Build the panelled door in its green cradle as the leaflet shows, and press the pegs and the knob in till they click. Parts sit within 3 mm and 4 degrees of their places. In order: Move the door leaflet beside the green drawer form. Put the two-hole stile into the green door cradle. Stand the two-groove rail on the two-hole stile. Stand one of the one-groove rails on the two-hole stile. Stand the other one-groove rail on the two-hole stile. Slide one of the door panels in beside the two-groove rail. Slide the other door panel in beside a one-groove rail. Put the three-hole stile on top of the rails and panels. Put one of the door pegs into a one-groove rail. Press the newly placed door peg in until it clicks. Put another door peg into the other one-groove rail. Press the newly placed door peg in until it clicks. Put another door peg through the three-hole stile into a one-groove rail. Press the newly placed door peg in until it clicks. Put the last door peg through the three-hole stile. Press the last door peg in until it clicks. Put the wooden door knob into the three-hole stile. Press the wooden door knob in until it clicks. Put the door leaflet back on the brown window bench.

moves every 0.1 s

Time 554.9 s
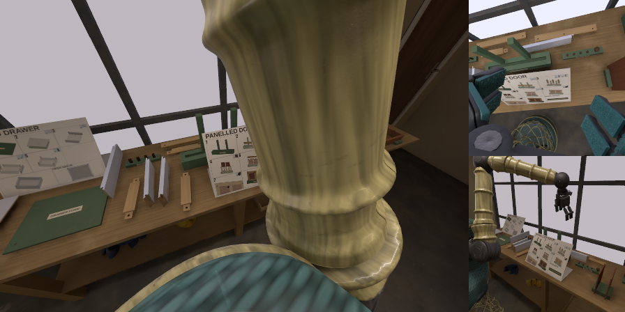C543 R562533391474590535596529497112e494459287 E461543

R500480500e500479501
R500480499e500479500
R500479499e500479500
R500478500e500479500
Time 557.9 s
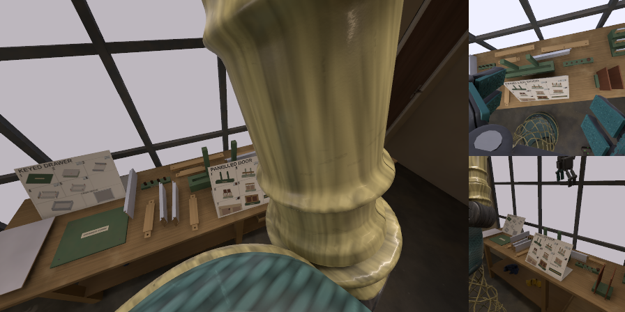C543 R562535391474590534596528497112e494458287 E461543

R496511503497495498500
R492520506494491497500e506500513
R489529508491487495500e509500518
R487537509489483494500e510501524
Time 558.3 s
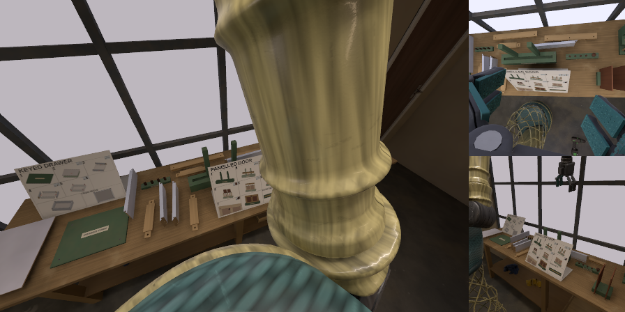C543 R558545394476595521597523510112e496459293 E461543

R485542509488480494500e512503528
R482547509487476495500e514504532
R479551508486472495500e515506536
R477553507486470496500e517508538
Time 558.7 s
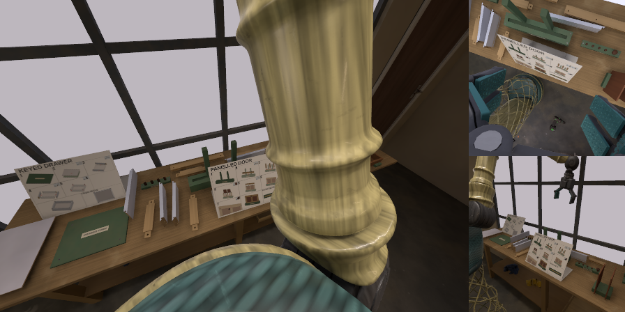C543 R550566398482598493589520542112e502461307 E461543

R476554506486468497500e519509538
R475554504486466499500e520511540
R475550504487465501500e520513539
R474548503489465502500e521514538
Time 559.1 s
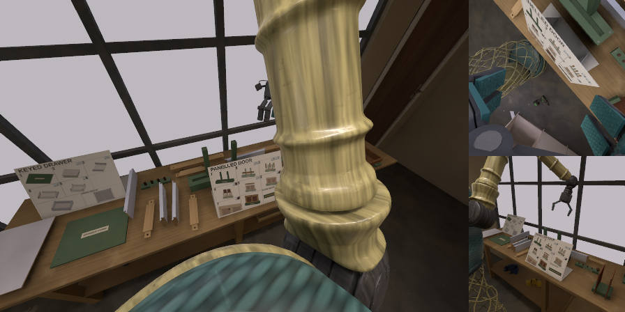C543 R539590400494594466558531576112e510466324 E461543

R473544503490466504500e521514535
R472541503491467505500e521516534
R473536504492468506500e521516531
R474531503494471507500e520515528
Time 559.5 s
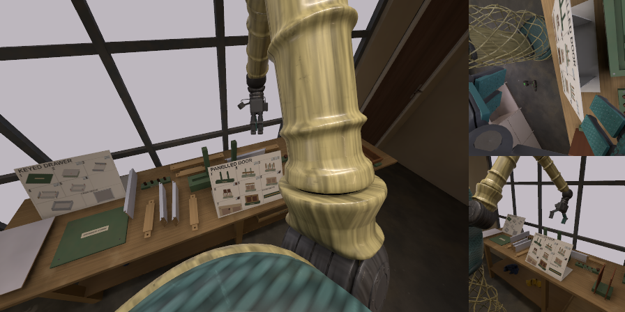C543 R528607402508588454512545588112e518473339 E461543

R476526503495475508500e519514524
R478522503496478507500e516513521
R480518503497481506500e514512517
R484513503499486505500e512509513
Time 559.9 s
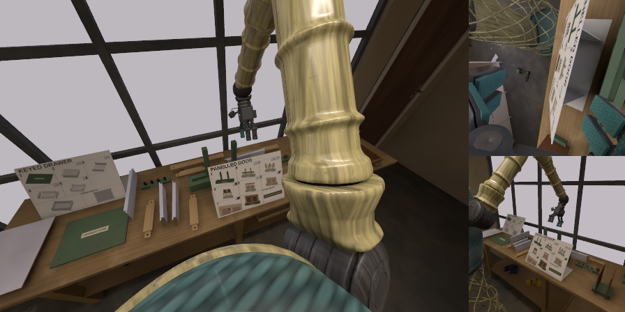C543 R518616403515587452480550584112e525479349 E461543

R489509502499490504500e510506509
R493504501500494503500
R496502500
hold
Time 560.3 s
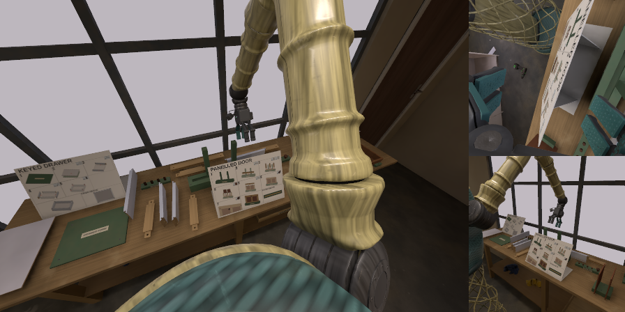C543 R516619404516587453472549582112e527481352 E461543

R500499499500500500500
hold
hold
hold
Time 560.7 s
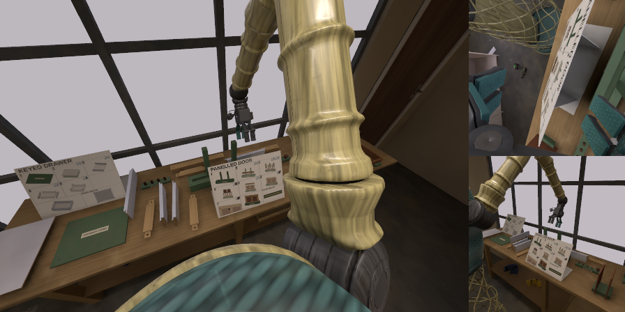C543 R516618404516587453472549582112e527481352 E461543

R499509499500500500494
R499518499500500500472
R499520500
R500517501500500500464
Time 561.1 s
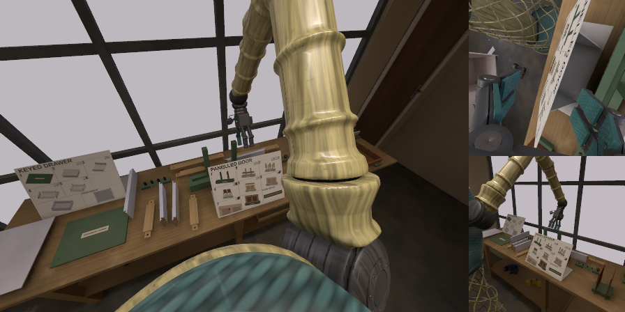C543 R516625404516587453472550582081e526484355 E461543

R500515499
R499514498500500500469e501509509
R499515499
R499516500500501500484
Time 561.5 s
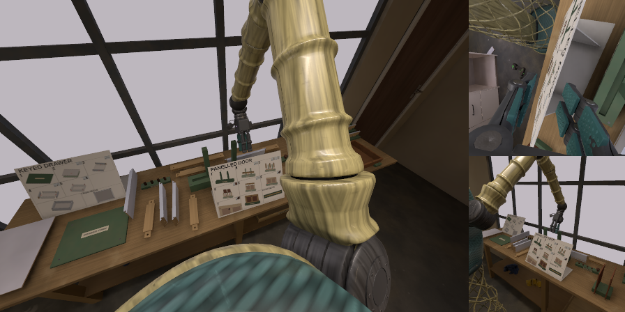C543 R516632404516587453472550582038e525488359 E461543

R499518500
R500519499
R500512499
hold
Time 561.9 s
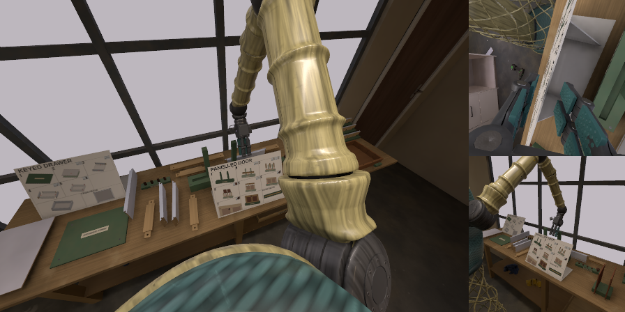C543 R516639404516586452472550582035e524492362 E461543

hold
hold
hold
hold
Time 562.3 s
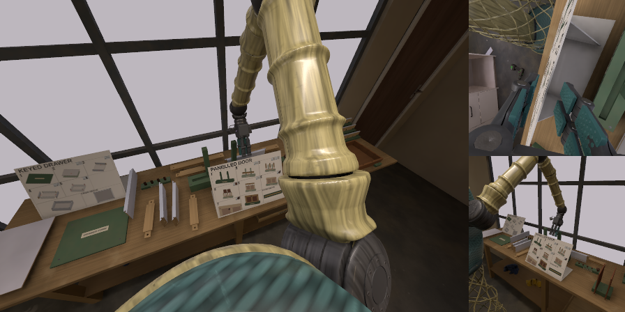C543 R516638404516587453472550582035e524492362 E461543

R501509495500500500495
R503516491
R503517490
R502513492
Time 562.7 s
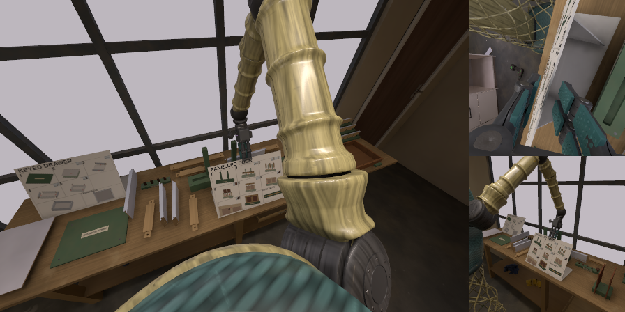C543 R517645401516587452472550582030e523494364 E461543

R502511493
R502510493
R501506496
Re505500501
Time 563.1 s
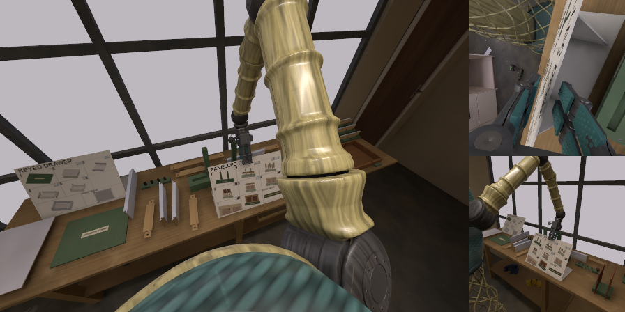C543 R517648399516587453472550582030e522496365 E461543

hold
R500499499501500501470
hold
R500500499500500500500
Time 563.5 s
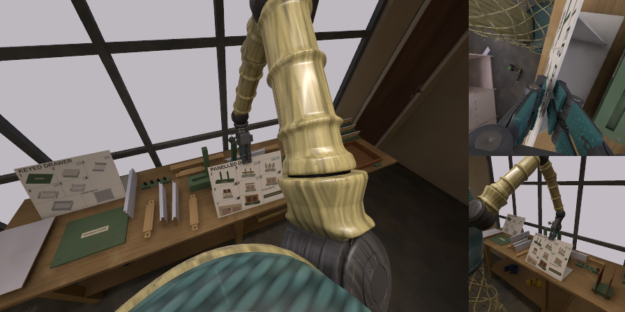C543 R517648399515587453472549582003e524495365 E461543

hold
hold
hold
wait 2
R500500499500500500524
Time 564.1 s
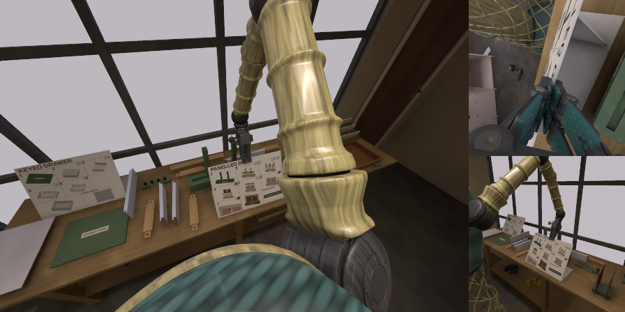C543 R517648399515587453472549582003e524495366 E461543

hold
hold
R499500500
hold
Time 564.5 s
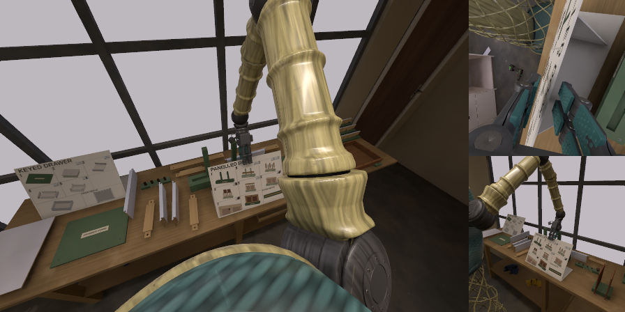C543 R517648399515587453472549582030e524496365 E461543

hold
R498489505
R495472515
R487469514500500500505
R477482502
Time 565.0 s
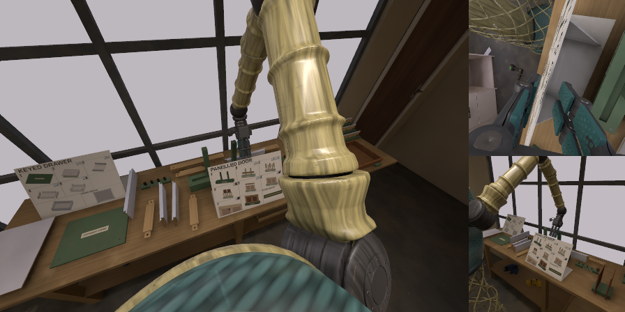C543 R515639403515587453472549582034e523492362 E461543

R478496495
R488501497
hold
hold
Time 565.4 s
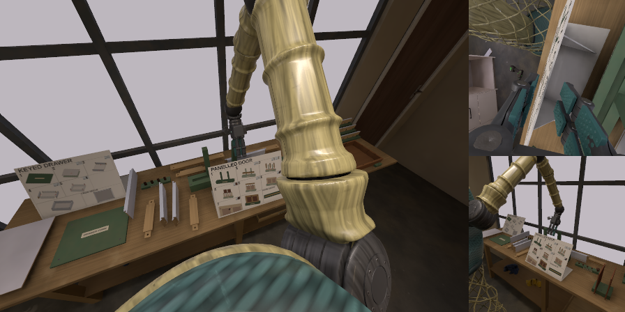C543 R509639402516587453472550582035e520492361 E461543

hold
hold
hold
hold
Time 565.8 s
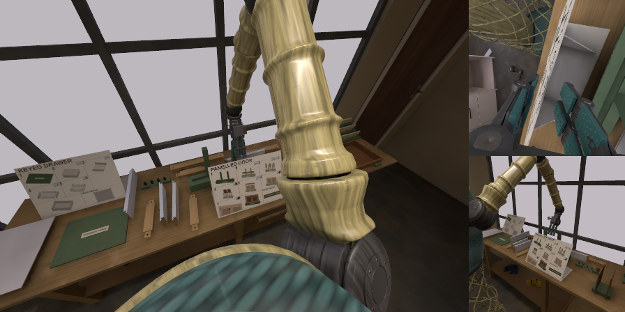C543 R509639402515587453472550582035e520492361 E461543

hold
R501508495500499499495
R502517490
R502518490e500508507
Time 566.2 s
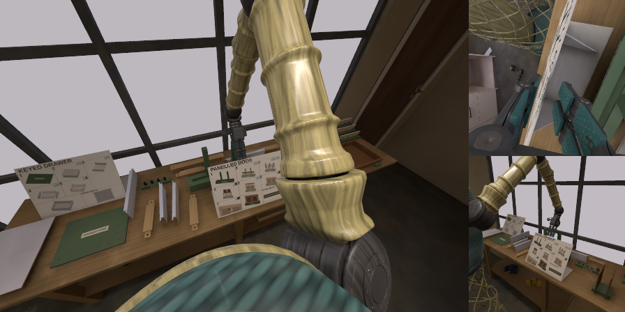C543 R510642400516587453472550582030e519493362 E461543

R503514492
R503511493
R502510494
R500506496
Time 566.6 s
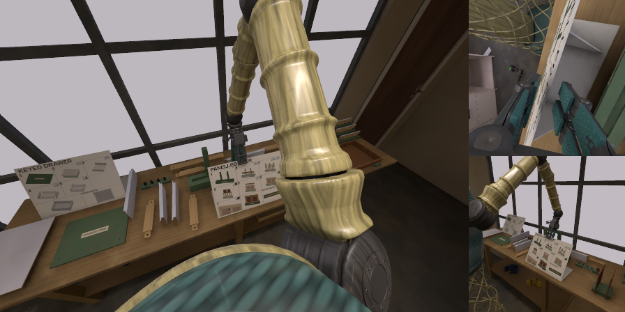C543 R510648397516587453472550582030e518496364 E461543

hold
hold
R501499499500500500470
hold
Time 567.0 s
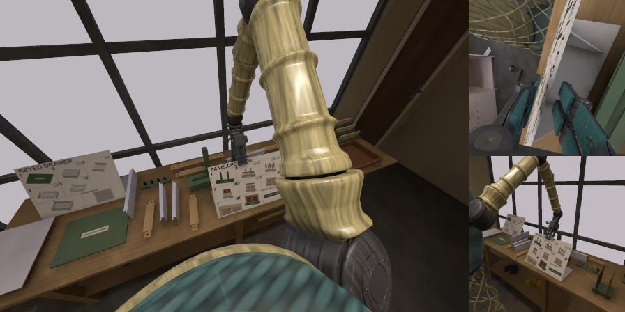C543 R511648397516587453472550582029e519496365 E461543

hold
hold
hold
hold
hold
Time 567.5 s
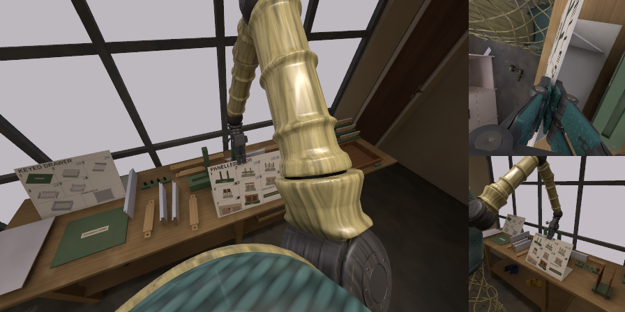C543 R511648397517587453472550582003e519496365 E461543

hold
hold
R500500499500500500524
hold
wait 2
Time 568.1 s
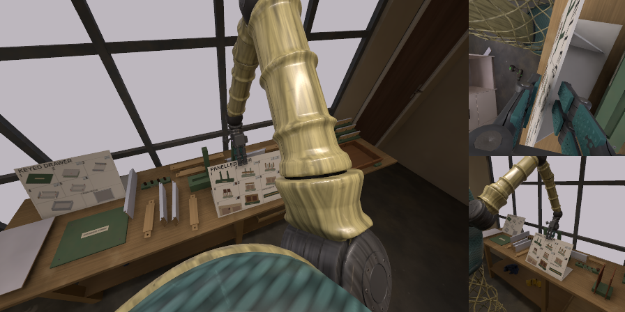C543 R511648397517587453472550582030e519496365 E461543

R499497501
R496483509
R496468517500500500503
R506466517
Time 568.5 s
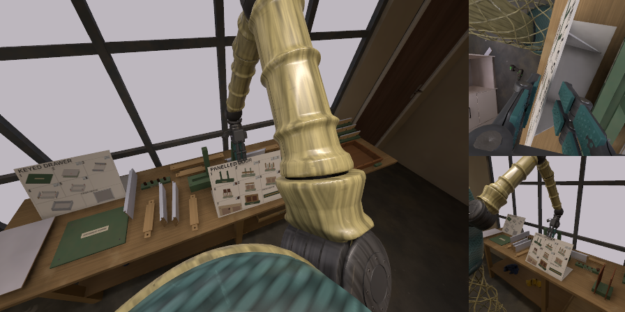C543 R510641401516587453472550582033e519493362 E461543

R520474513e519489494
R531493512
R535510511
R522512507
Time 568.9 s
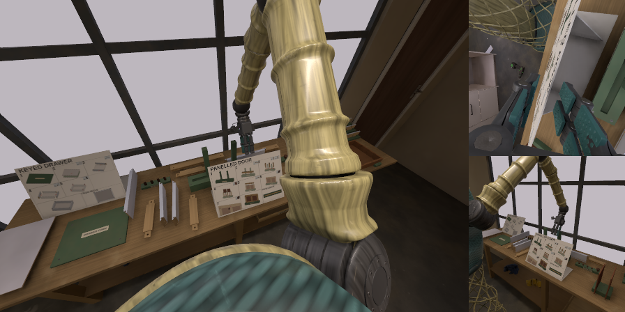C543 R521637406516587453472550582033e527492363 E461543

R507505502500500500503
R499499498500500500503
hold
hold
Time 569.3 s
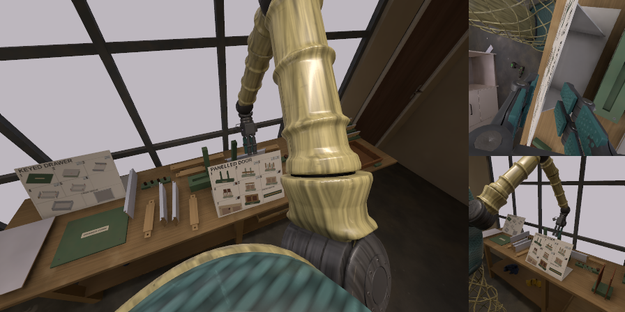C543 R523638407516587453472550582036e528493364 E461543

hold
hold
hold
hold
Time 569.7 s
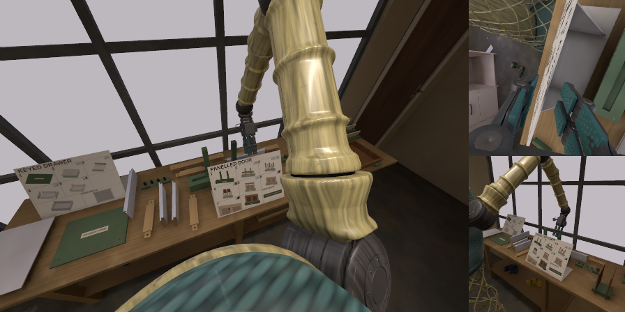C543 R523639407516587453472550582036e528492363 E461543

hold
hold
R499509495501500500494
R499516490
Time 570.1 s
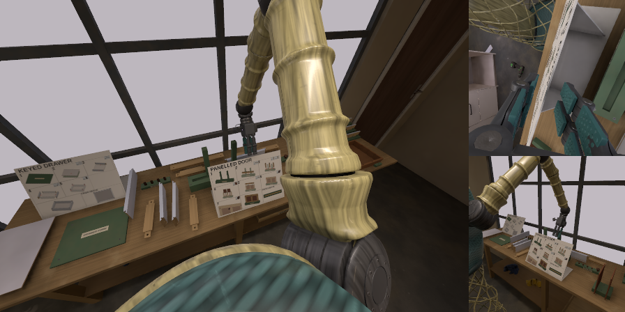C543 R523640406516587453472550582036e528493364 E461543

R500516489
R501512492
R502511493
R503510494
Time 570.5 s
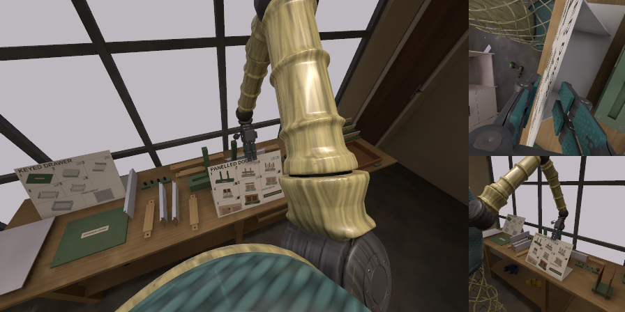C543 R524646402516587453472549582030e526495366 E461543

R502506496
R500502498e503501501
Re503500501
R500499500500500500470
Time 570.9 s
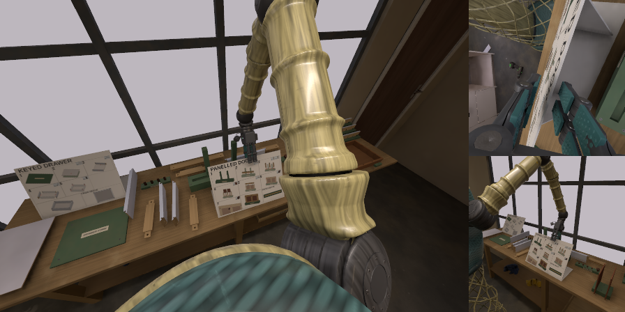C543 R524648401516587453472549582030e527496366 E461543

hold
hold
hold
hold
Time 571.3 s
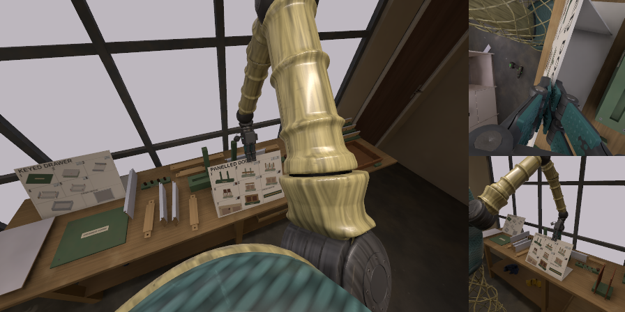C543 R524648402516587453472549582003e527496366 E461543

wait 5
R499499499
hold
hold
hold
R500499499500501500524
hold
hold
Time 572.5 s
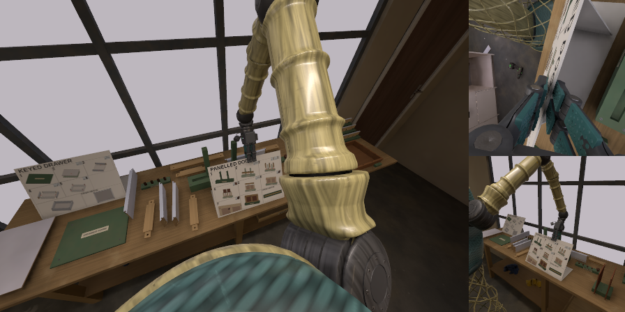C543 R524648401516587453472549583022e527496366 E461543

hold
hold
hold
R498492503
R496480510
